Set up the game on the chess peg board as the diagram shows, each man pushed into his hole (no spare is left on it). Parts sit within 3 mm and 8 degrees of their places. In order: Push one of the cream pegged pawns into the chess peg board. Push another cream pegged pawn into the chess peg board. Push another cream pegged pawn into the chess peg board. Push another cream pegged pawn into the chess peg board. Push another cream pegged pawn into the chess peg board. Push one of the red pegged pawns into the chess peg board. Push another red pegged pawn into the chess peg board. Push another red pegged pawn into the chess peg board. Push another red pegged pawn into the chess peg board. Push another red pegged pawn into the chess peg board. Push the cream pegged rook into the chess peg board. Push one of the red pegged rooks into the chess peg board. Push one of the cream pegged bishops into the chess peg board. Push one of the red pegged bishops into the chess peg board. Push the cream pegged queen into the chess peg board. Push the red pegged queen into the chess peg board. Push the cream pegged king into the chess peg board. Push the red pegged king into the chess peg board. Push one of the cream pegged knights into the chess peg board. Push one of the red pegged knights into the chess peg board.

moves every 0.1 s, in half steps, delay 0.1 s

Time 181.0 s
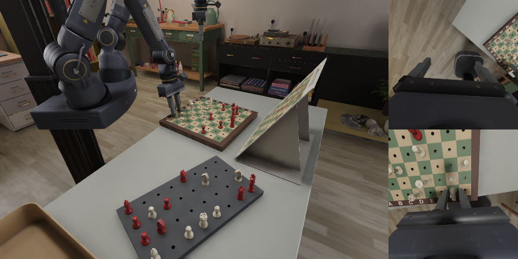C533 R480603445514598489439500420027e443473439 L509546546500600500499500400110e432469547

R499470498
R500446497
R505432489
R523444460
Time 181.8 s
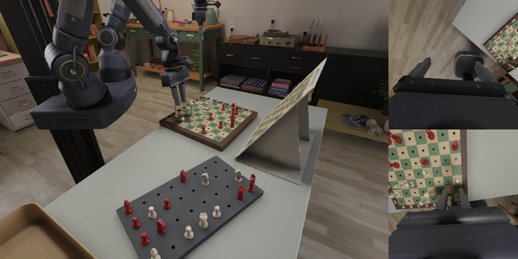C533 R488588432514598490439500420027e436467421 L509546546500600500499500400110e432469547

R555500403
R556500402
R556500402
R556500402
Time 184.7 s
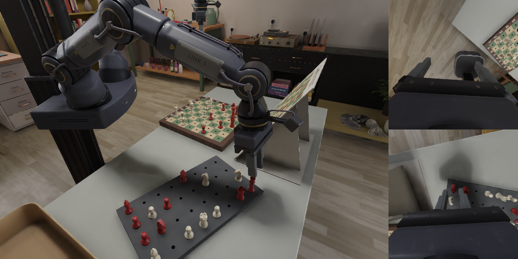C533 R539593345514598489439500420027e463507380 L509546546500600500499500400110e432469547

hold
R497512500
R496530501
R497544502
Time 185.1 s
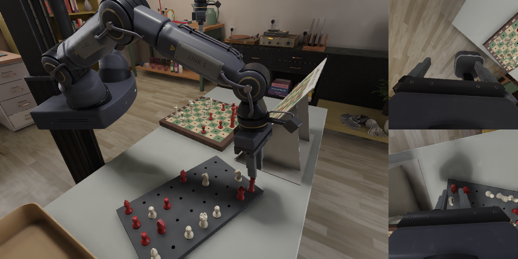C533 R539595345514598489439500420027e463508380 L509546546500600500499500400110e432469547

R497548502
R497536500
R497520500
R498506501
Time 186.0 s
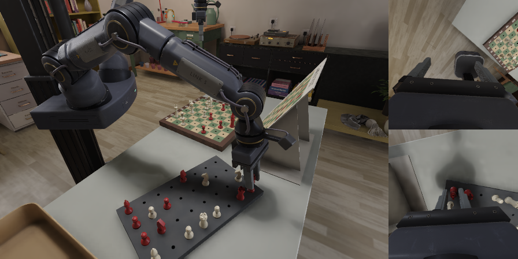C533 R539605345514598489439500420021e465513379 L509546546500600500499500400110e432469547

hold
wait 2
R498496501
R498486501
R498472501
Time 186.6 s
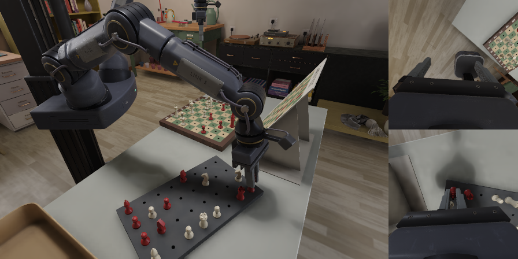C533 R539605345514598489439500420013e465513379 L509546546500600500499500400110e432469547

R498450501
R495434506
R485432530
R474442557
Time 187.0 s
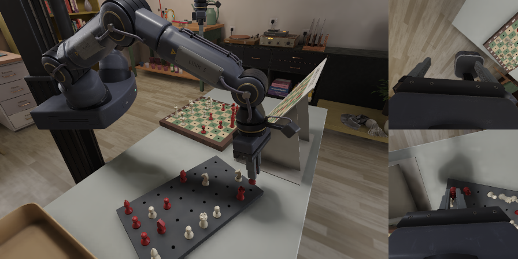C533 R538595346514598489439500420013e463507380 L509546545500600500499500400110e432469547

R467462579
R463488587
R466502594
R470506597e488464535
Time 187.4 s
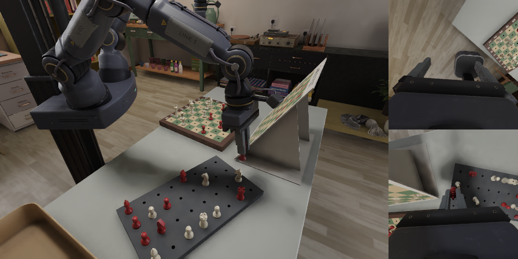C533 R532588361514598489439500420013e457493387 L509546546500600500499500400110e432469547

R474506596e494474536
R480506597
R487506600
R492506601
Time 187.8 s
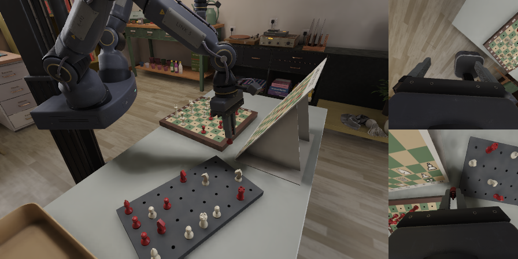C533 R527589381514598489439500421013e455486395 L509546546500600500499500400110e432469547

R497508600
R500508595
R502520577500498500500
R501528550
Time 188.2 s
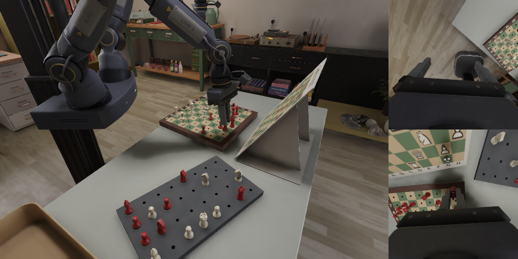C533 R527591403514598489439500421013e457484406 L509546546500600500499500400110e432469547

R500528524
R499518506
R497508500
hold
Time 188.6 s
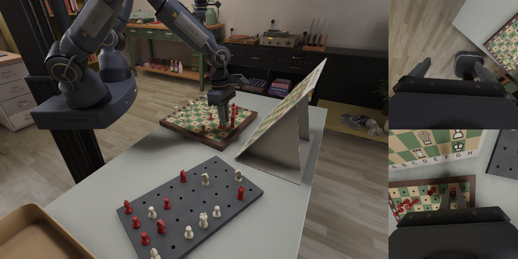C533 R527597410514598489440500420013e460487411 L509546546500600500499500400110e432469547

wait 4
R499498498
hold
R499500498
hold
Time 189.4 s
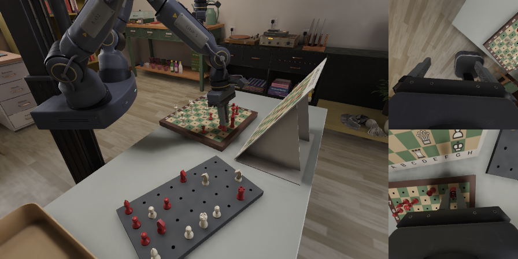C533 R527597410514598489440500420013e460487411 L509546546500600500499500400110e432469547

hold
hold
R497506500
R496516501
R496520501
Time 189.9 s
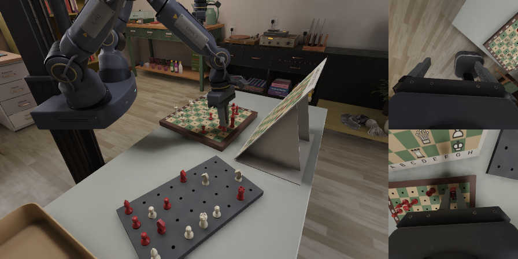C533 R527599410514598489440500420013e461488411 L509546546500600500499500400110e432469547

R497518500
R497516500
R497516500
R499520498
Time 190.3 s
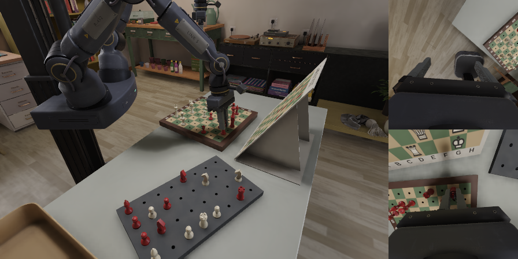C533 R527602410514598489440500420013e462489411 L509546546500600500499500400110e432469547

R500522497
R500524497
hold
R498524497
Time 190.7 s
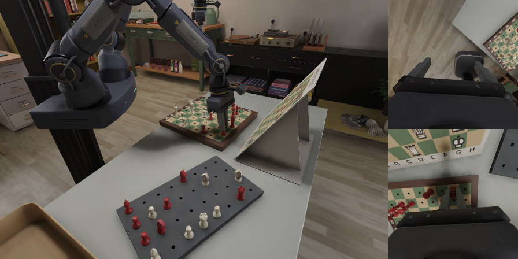C533 R527602410514598489440500420013e463490411 L508546546500600500499500400110e432469547

R498524497
R498522497
R498512497
R497504500500500500514
R497502500
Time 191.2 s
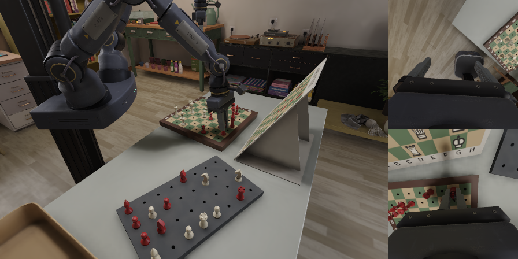C533 R527602410514598489440500420013e463490411 L509547546500600500499500400110e433469547

hold
hold
hold
hold
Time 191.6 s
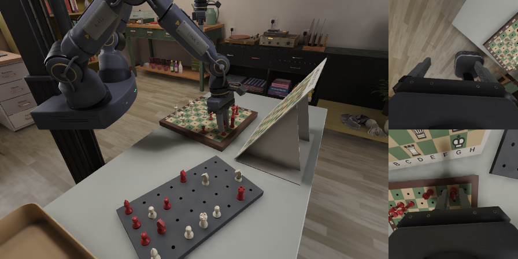C533 R527603410514598489440500420027e463490411 L509546546500600500499500400110e432469547

R497496500
R499486498
R499472498
R499450498
R495434493
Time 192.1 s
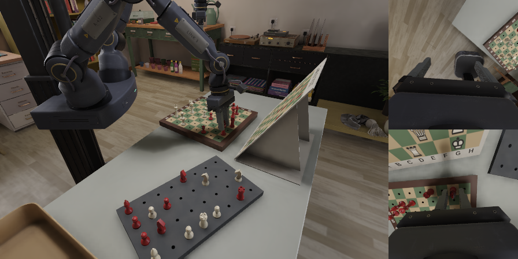C533 R527599409515598489440500420027e460486411 L509546546500600500499500400110e432469547

R487436468502498503500
R477450436505496507500
R470474411505496507500
R466494406505496507497
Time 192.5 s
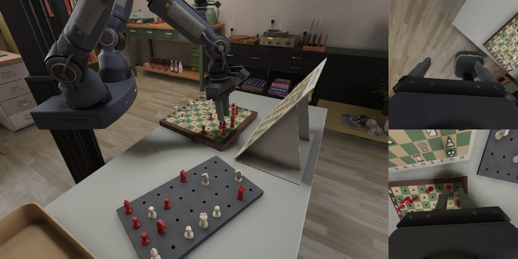C533 R524587403512599491441500419027e455482405 L509546546500600500499500400110e432469547

R467504404505496507500
R469504402505496507500
R466504402505494507500
R464504403505494507500
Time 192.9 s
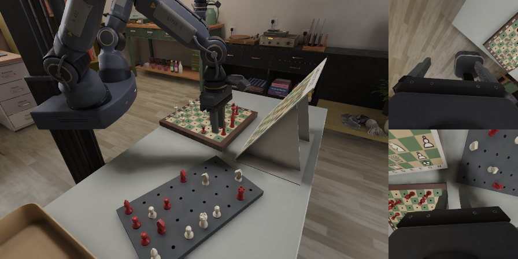C533 R518587382508600495444500417024e450482393 L509546546500600500499500400110e432469547

R467504404505496507500
R468506405503496508500
R470510416502496506500
R476516434502496503500
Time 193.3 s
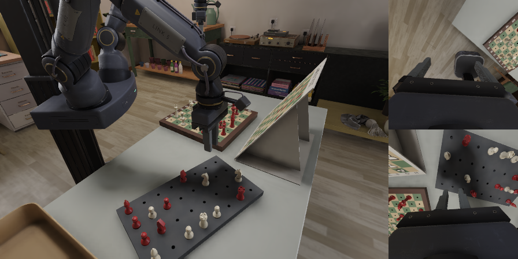C533 R511589361503600498447500415024e447485382 L509546546500600500499500400110e432469547

R485520461501498502500
R493520483
R498512497
R498504501500500500500
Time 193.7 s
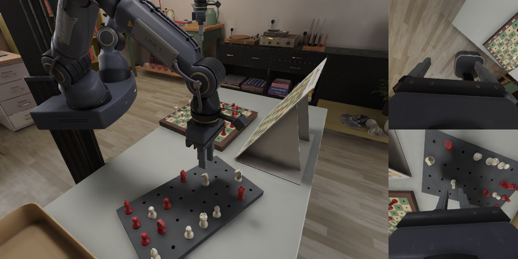C533 R507593352501600500448500414024e448489377 L509546545500600500499500400110e432469547

hold
hold
hold
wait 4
R498518501
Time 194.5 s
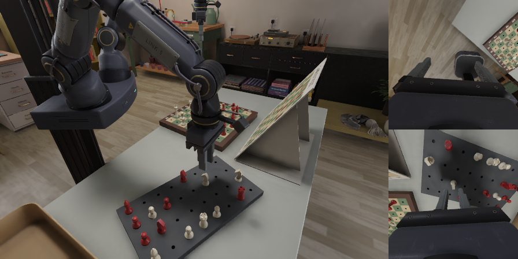C533 R507593352501600500448500414024e448489377 L509546546500600500499500400110e432469547

R497538502
R496554501
R497558500
R498548501
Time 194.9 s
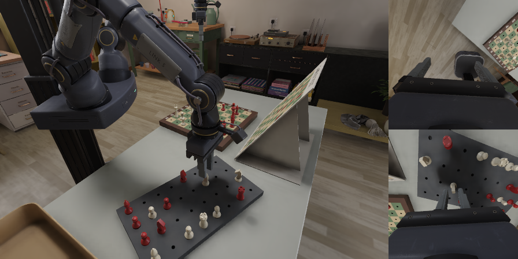C533 R507602352500600500448500414024e450493376 L509546546500600500499500400110e432469547

R498528501
hold
hold
R498498501500500500476
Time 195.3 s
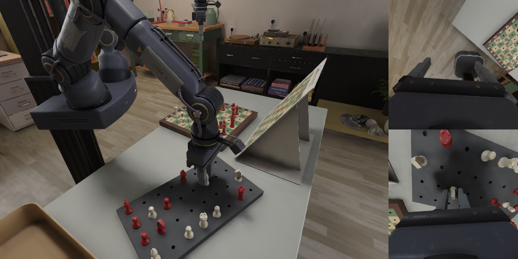C533 R507608352501600500448500414024e453497375 L509546546500600500499500400110e432469547

hold
hold
hold
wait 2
R500496500
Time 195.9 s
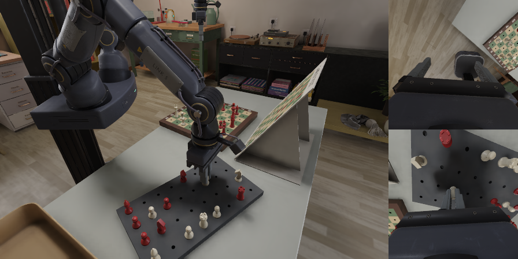C533 R507608352500600500448500414008e453497375 L509546546500600500499500400110e432469547

R500486500
R498472504500502500500
R496460515500510500500e486476508
R495458528500518500500
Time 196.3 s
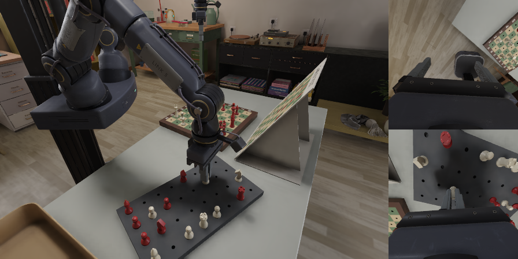C533 R507605352500600500448500415008e452495376 L509546545500600500499500400110e432469547

R494468548500526500500
R491482565500534500500
R490488573500538500500
R490488573500538500500
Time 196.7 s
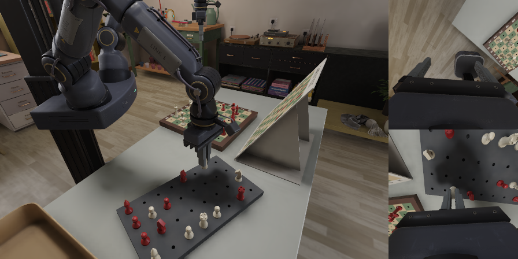C533 R506599361500600500433500426008e450489381 L509546546500600500499500400110e432469547

R492490572500536500500
R490490573500536500500
R490490573500538500500
R490490573501538502500
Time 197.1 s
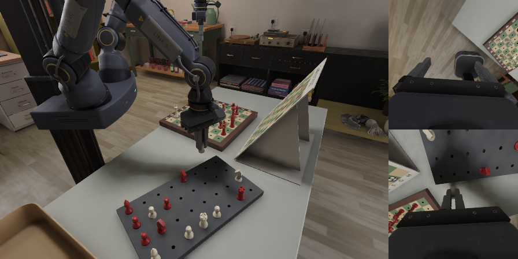C533 R505597377501600499415500447008e450483390 L509546546500600500499500400110e432469547

R490490573500538500500
R490492570500536500500
R492490572502536499500
R492490572502536499500
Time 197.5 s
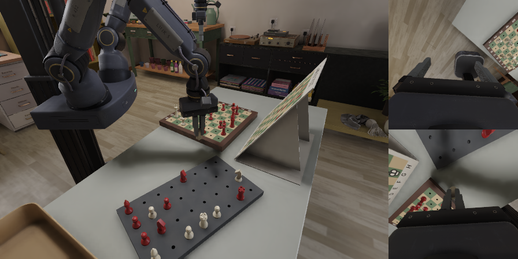C533 R503595394500600500403500476008e450478403 L509546546500600500499500400110e432469547

R490490570500536500500
R489492571500536500500
R492492572500538500500
R490490573500538500500
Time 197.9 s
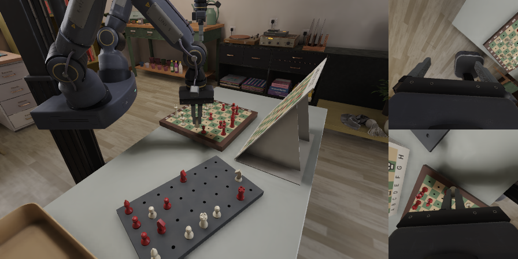C533 R501593408501600500400501499008e449476411 L509546546500600500499500400110e432469547

R490490570500536500500
R490490570502536499500
R490492570500536500500
R490492570500536500500
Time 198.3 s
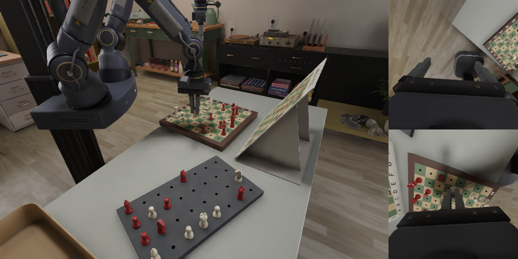C533 R500591424501600500404501527008e447474423 L509546546500600500499500400110e432469547

R490500570500538500500
R491512565502536499500
R493528549502530499500
R496538529500520500500
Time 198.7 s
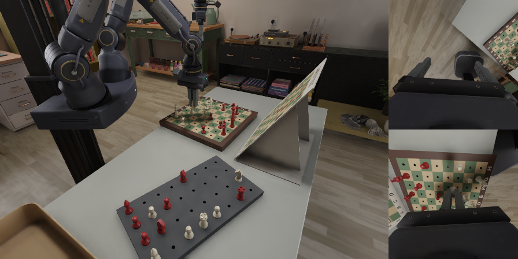C533 R498592438500600499415501552008e446475435 L509546546500600500499500400110e432469547

R498534511500510500500
R498526501
R498514497
R499506498
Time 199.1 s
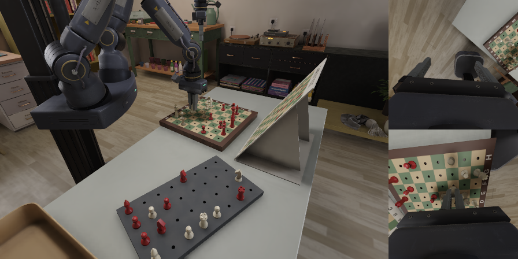C533 R498599443500600499420501560008e449479440 L509546546500600500499500400110e432469547

hold
hold
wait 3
R498498497
hold
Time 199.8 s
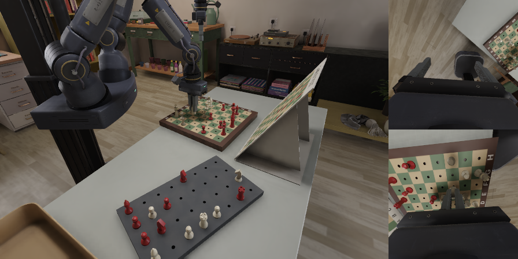C533 R498600442500600499420501560008e450479440 L509546546500600500499500400110e432469547

hold
hold
R494508499
R494516499
R494520499
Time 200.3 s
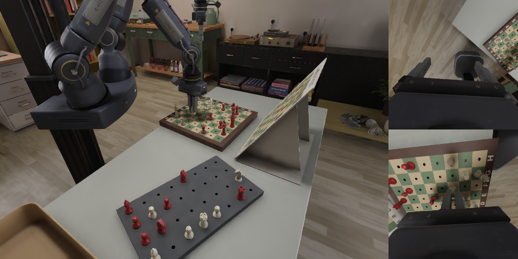C533 R497601442500600499420501560008e450479440 L509546546500600500499500400110e432469547

R497518500
R499516498
R499502498
hold
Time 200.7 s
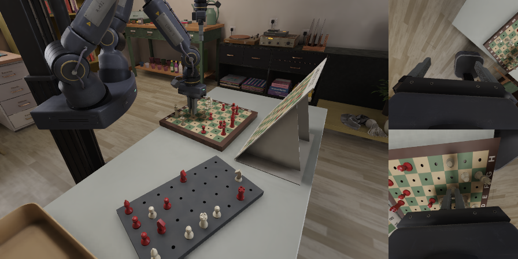C533 R497603442500600499420501560008e451481440 L509546546500600500499500400110e432469547

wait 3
R500498500
R500496500
R498490501
R498484501
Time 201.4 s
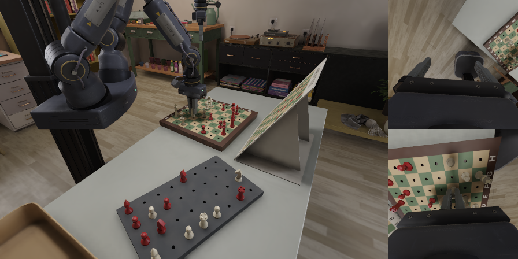C533 R497603442500600499420501560008e451481440 L509546546500600500499500400110e432469547

R499486498
R499492498
hold
hold
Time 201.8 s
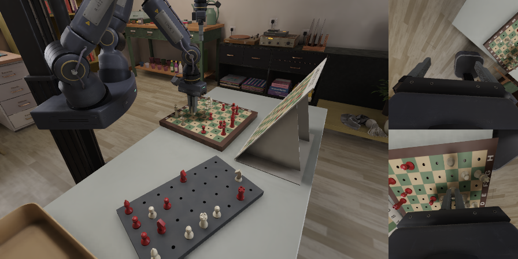C533 R497601442500600499420501560008e450479440 L509546546500600500499500400110e432469547

R499504498
R499510498
R497514500
R497516500
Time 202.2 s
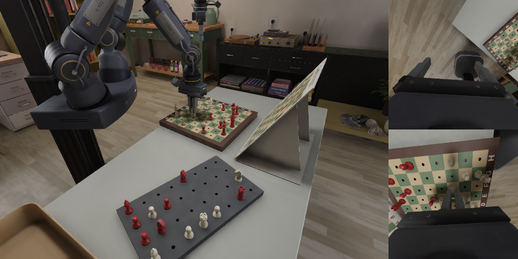C533 R498603442500600499420501560008e451480440 L509546546500600500499500400110e432469547

R497518500
R499518498
R496522498
R496526498
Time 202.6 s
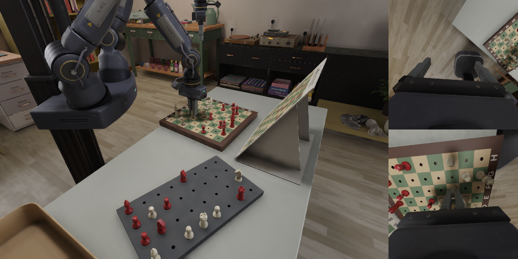C533 R498605443501600499420501560008e453482441 L508546546500600500499500400110e432469547

R496522498
R496524498
hold
hold
R496512498
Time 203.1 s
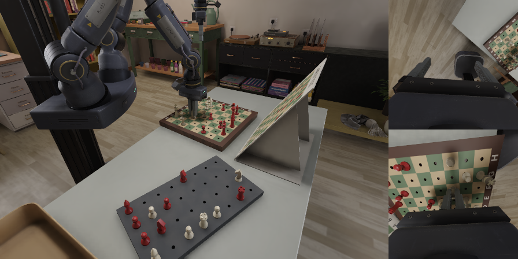C533 R498605443500600500420500560008e453482441 L508546546500600500499500400110e433469547

R497504500500500500516
R497502500
hold
hold
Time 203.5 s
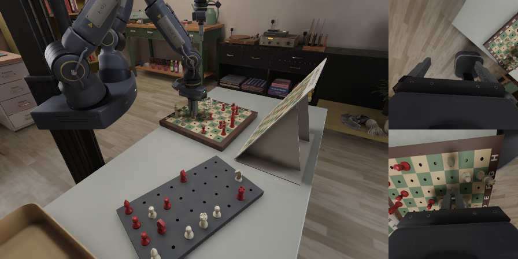C533 R498605443500600499420500560010e453482441 L509546546500600500499500400110e432469547

hold
hold
R499496498
R499484498
R498470497
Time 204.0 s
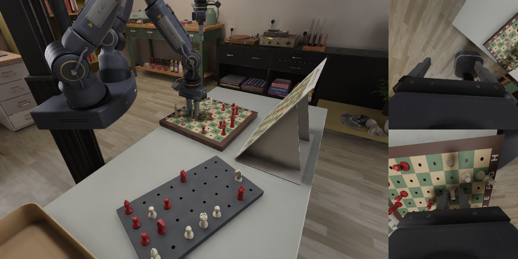C533 R498606443500600499420500560024e453482441 L509546546500600500499500400110e432469547

R498454490500492500500
R496446476498484501500
R496452452497476502500
R494468431497470502500
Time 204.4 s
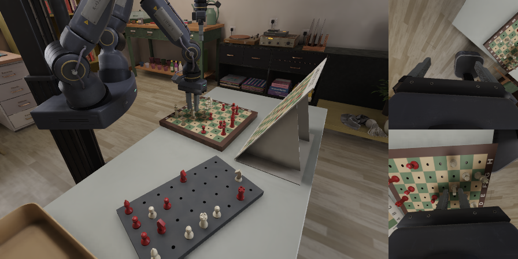C533 R497597440500600499417500555024e448477438 L509546546500600500499500400110e432469547

R493484420497466502500
R492492418496466501500
R492496418494466502500
R492496415494464502500
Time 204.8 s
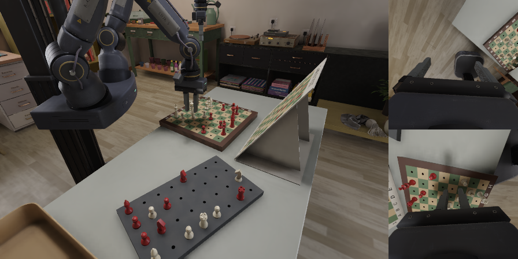C533 R496592425499600496406500534024e446473427 L509546546500600500499500400110e432469547

R492496418496466501500
R493494417496466501500
R492494418496466501500
R492494415496464501500
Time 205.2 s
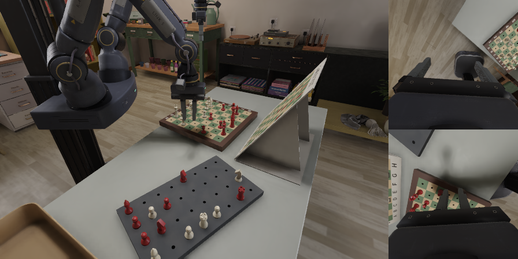C533 R495592407500600493400500509024e445472417 L509546546500600500499500400110e432469547

R493496420494466499500
R494496419494466499500
R494494419494466499500
R494494419494466499500
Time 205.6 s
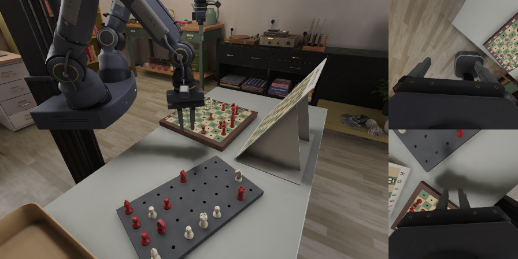C533 R493591389502599489402500482024e443472406 L509546546500600500499500400110e432469547

R493494417496466498500
R493496417496466498500
R493494417496464498500
R494496421494464499500
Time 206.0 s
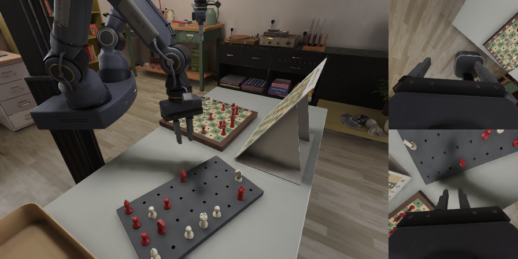C533 R492590371506599487409500459024e440473396 L509546546500600500499500400110e432469547

R495502430496470498500
R495508445496476498500
R496514466499484498500
R498518487499490498500
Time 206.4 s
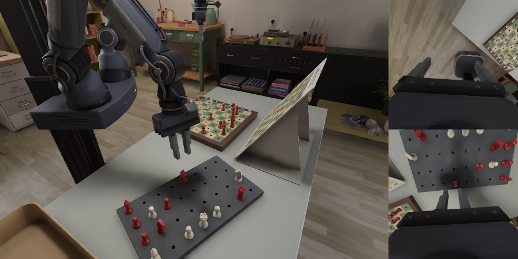C533 R492590356510599486421500439024e437475387 L509546546500600500499500400110e432469547

R498514497
R498506501
hold
hold
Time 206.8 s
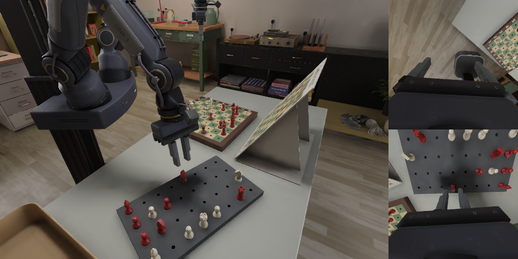C533 R491593354511598486424500435024e438476385 L509546546500600500499500400110e432469547

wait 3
R498498501
hold
hold
R498518501
R498538501
R498554501
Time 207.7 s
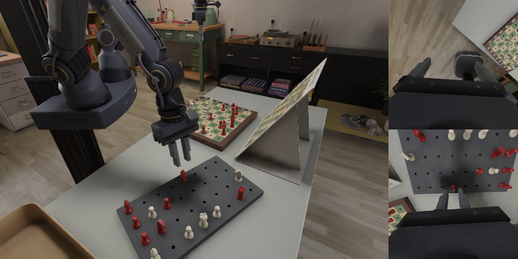C533 R491595355511598486424500436024e439477385 L509546546500600500499500400110e432469547

R498556501500500500500
R498546501
R498526501
R497510500
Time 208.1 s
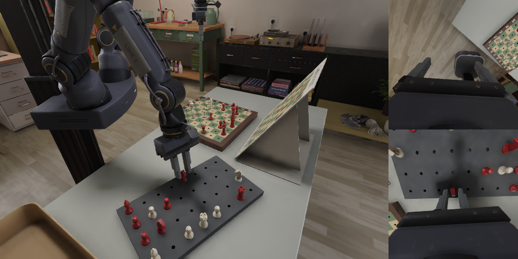C533 R492606355511598487424500436024e446483383 L509546546500600500499500400110e432469547

hold
hold
R498498501500500500476
hold
hold
